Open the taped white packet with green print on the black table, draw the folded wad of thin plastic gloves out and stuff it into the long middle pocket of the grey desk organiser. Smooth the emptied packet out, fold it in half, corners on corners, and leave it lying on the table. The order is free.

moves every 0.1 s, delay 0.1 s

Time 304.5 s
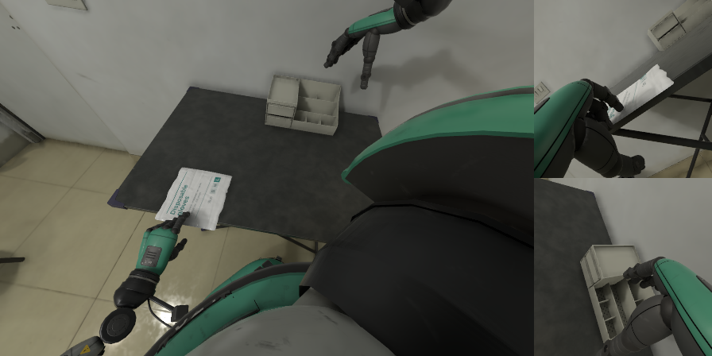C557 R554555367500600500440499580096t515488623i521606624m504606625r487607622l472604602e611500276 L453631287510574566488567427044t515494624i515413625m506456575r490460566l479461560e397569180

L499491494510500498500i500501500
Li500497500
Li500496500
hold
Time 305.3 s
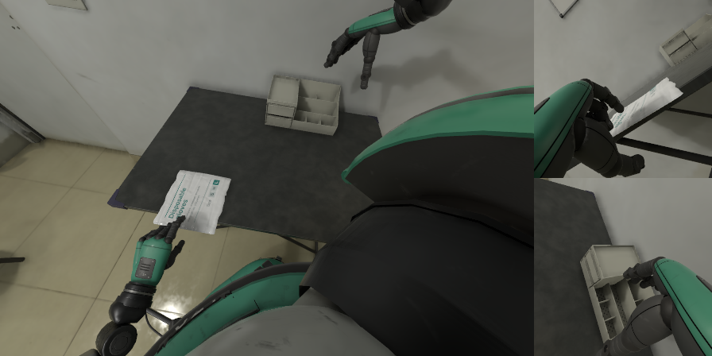C557 R554555367500600500440499580096t515488623i521606624m504606625r487607622l472604602e611500276 L453627285512560579491580441036t515489624i515420625m506456575r490460566l479461560e398571180

L501501501519500497500t500489500i500512500
L500501501519500497500t500491500i500512500
L500501502519500497500t500491500i500512500
L500502502518500497500t500491500i500505500e512517519
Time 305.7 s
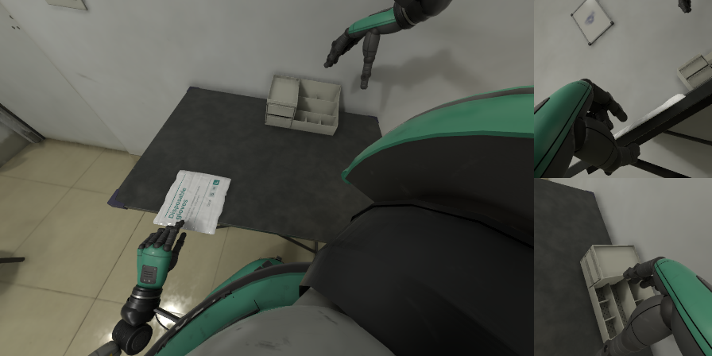C557 R554555367500600500440499580096t515488623i521606624m504606625r487607622l472604602e611500276 L453627286515536592494593464016t515477624i515434626m506456575r490460566l479461560e401578185

L501502502517500497500t500499500i500502500
L500500501511500499500t500496499i501507499m500500498r500500499l500499499
Lt500498500i500502500m500500499r499500500l500499500
L499499500501499500500t500496500i500501500r500500501
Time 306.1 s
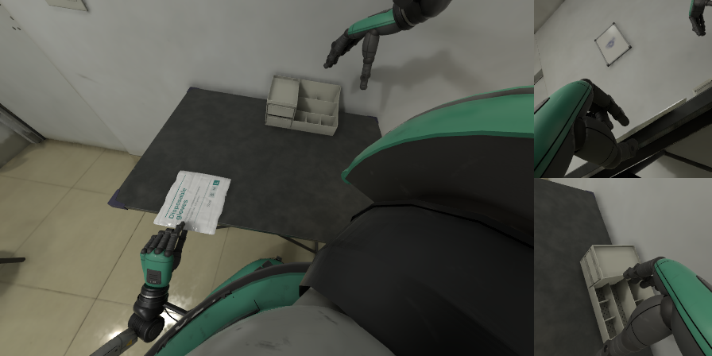C557 R554556367500600500440499580096t515488623i521606624m504606625r487607622l472604602e611500276 L453627287516521597496598479009t515472624i516440625m506456574r490460566l479461559e405582190

L500500500t500499500m500500501r500500501
Lt500496499i500505499m500501500r500500499l500500499
Lt500498500i500499500m500500501r500500499l500501500
Lt500497499i500502499m500500499
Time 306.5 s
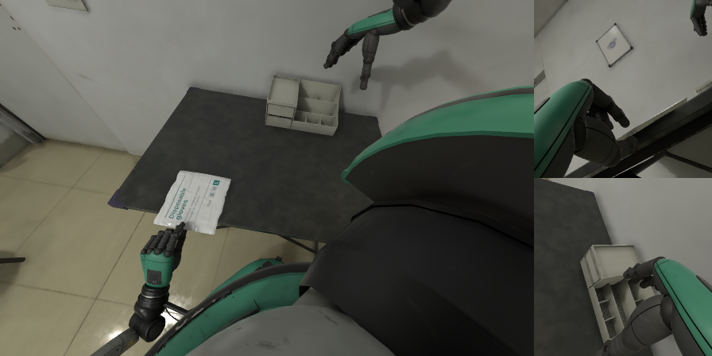C557 R554556367500600500440499580096t515488623i521606624m504606625r487607622l472604602e611500276 L453627287515520597497598480004t515468624i516441625m506457574r490460566l479461559e405583190

Lt500500501i500497501m500500501r500500501
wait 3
Lm500500499
hold
Lt499493500i500506500
hold
L500499501t500493499i501507499
